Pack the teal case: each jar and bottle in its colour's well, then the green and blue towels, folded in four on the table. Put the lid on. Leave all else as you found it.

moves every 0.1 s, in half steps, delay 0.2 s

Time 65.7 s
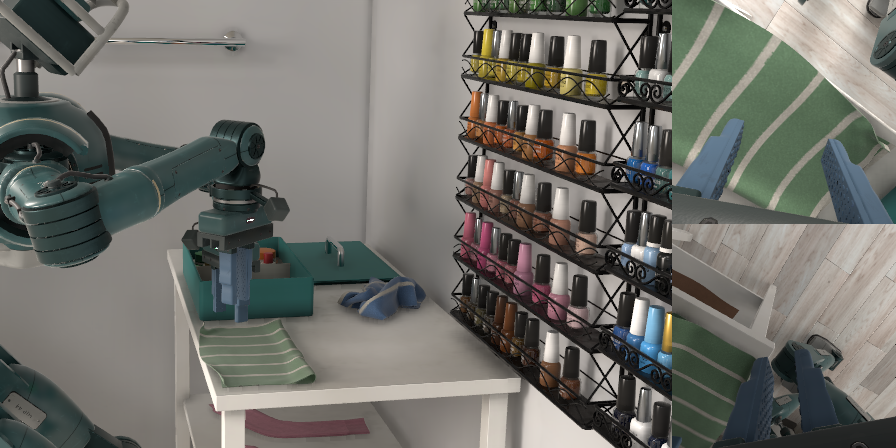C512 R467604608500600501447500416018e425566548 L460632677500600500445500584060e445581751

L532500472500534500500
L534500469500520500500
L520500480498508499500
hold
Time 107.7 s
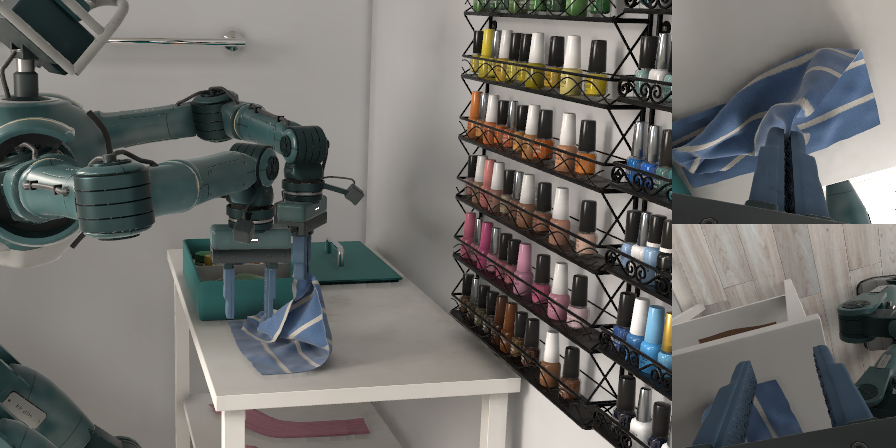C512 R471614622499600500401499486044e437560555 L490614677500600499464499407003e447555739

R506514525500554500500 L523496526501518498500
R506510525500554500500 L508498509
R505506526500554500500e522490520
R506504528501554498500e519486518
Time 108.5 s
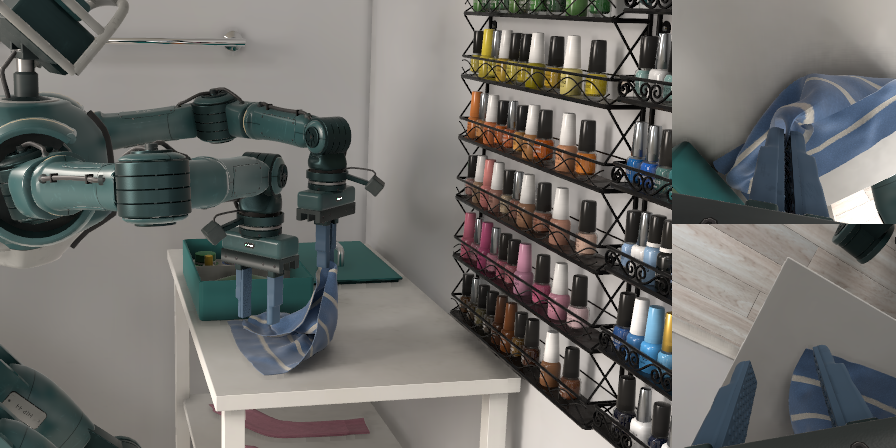C512 R474618634499600501422499562044e447557563 L498612685500600500447500415003e447556741

R508500526500552500500
R506506528500552500500
R507528533500550500500
R511552539500544500500e531508534
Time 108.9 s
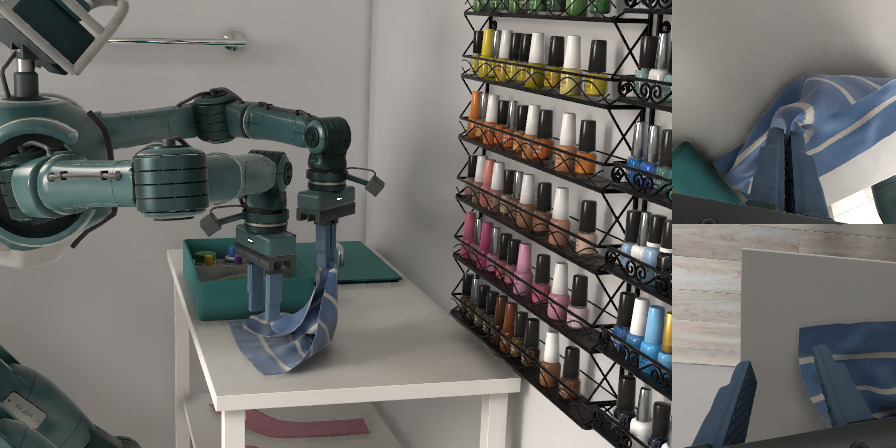C512 R475618639499600501449499586044e452557567 L498612685500600500447500415003e447555741

R509562535500526500500e530512536
R506556525500510500500
R501532511
R500510503
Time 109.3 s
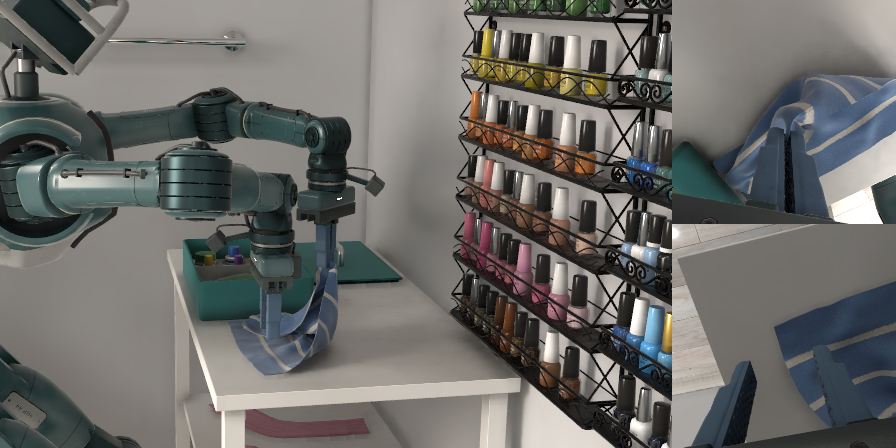C512 R478629647499600501478499597044e458558575 L498612685500600500447500415003e447555741

R500500500501500498500
hold
R500504500
R502520501
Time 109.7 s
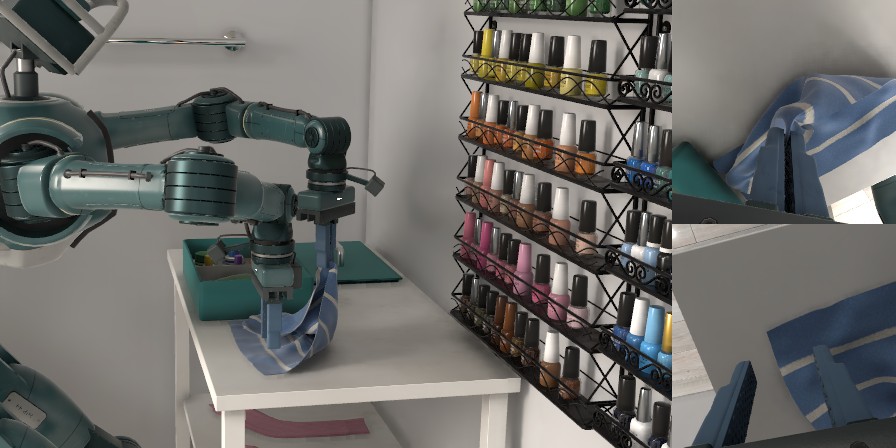C512 R478632648500600501478499598044e459560576 L498612685500600500447500415003e447555741

R503538500
R501544498
R500542500
R502534501
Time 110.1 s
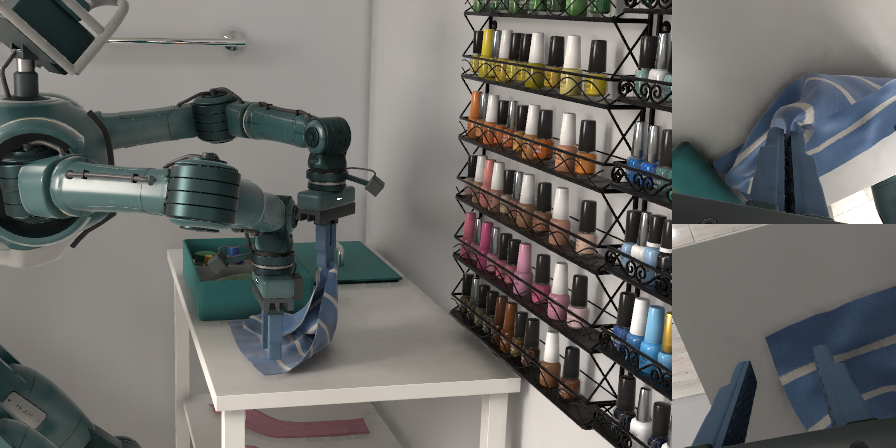C512 R478636648500600501478499598044e460562577 L498612685500600500447500415003e447555741

R500526500
hold
R500504500
hold
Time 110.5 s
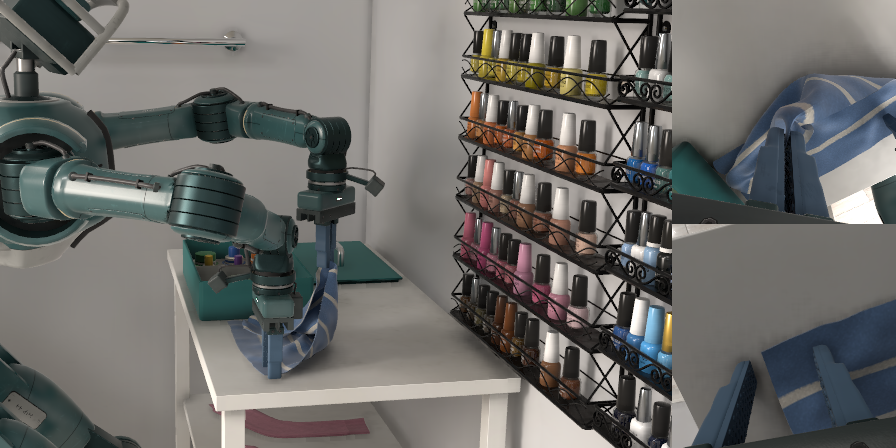C512 R478644648500600501478499598044e461566578 L498612685500600500447500415003e447555741

hold
R500506500
R500510500
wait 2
R499508504498500499489
R498506509498500499478
R498506509
R497508508497500500490
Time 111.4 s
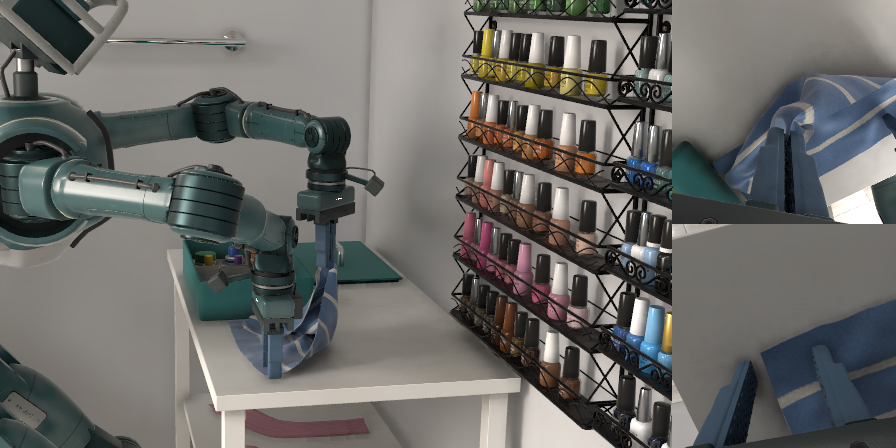C512 R478644648500600502478498598039e461566578 L498612685500600500447500415003e447555741

R497508508497500500490
R497508510500500500490
R497508508500500500494
R495508509500500500495
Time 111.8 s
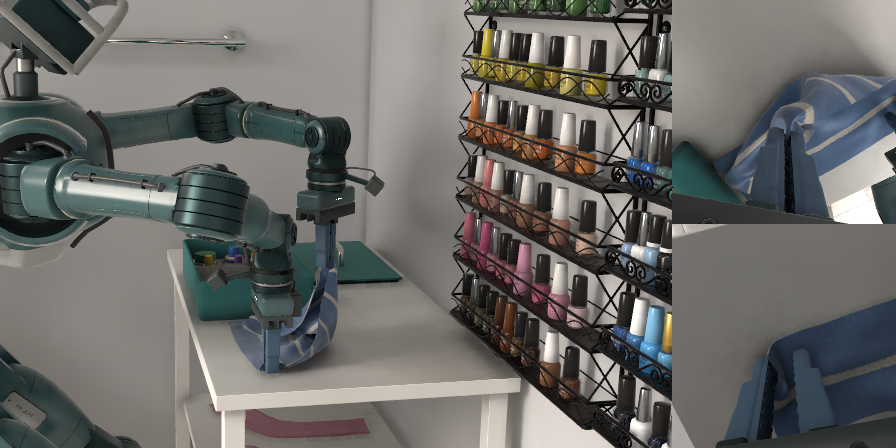C512 R478644651500600501478499597013e463566580 L498612685500600500447500415003e447555741

R497506508
hold
hold
hold
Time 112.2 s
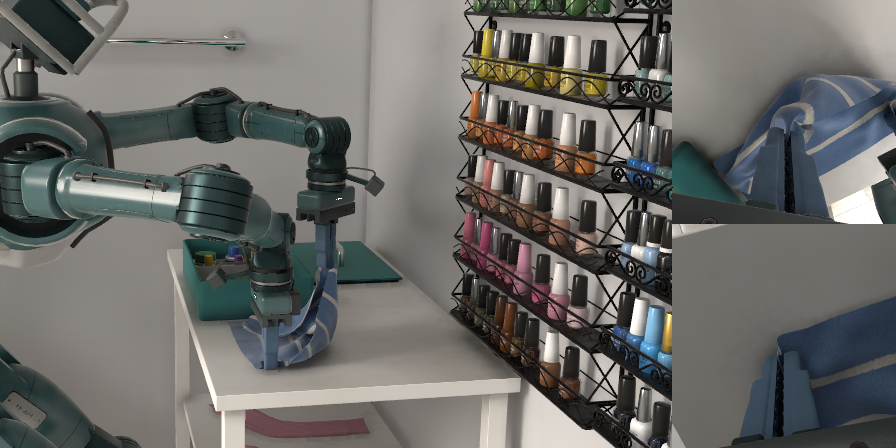C512 R477644653500600501478499597003e463566582 L498612685500600500447500415003e447555741

R494476498500494500500e497484498 L492484501500504500500
R491446495500488500500e493468489 L483468502500508500500e493474512
R491416493498480499500 L474452505500510500500
R487402490497474500500 L469446507500514500500
